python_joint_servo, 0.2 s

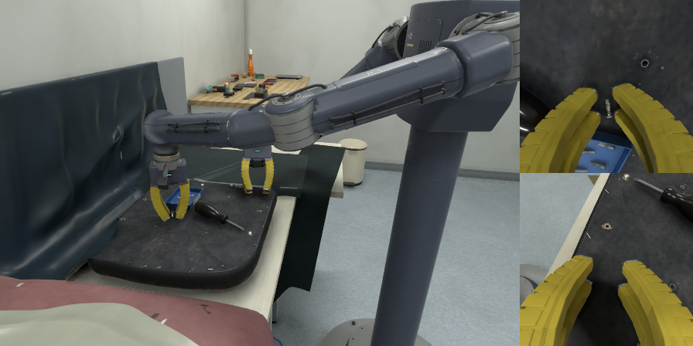R joints 36 29 -53 101 -121 72 -65, 521 3 95, 0 77 -64, 100 1 2, 30. L joints 71 8 -80 42 -140 100 104, 755 121 82, -1 5 -100, 98 19 0, 15. Camera 548 957 563, -3 -92 -39, -100 3 1
right.servo_j([0.623, 0.512, -0.918, 1.758, -2.116, 1.250, -1.137])
right.gripper.move(0.030)
left.servo_j([1.239, 0.144, -1.403, 0.734, -2.448, 1.737, 1.819])
left.gripper.move(0.015)

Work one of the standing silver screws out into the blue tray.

right.servo_j([0.621, 0.507, -0.921, 1.740, -2.107, 1.253, -1.144])
left.servo_j([1.231, 0.134, -1.400, 0.707, -2.446, 1.722, 1.810])
left.gripper.move(0.007)
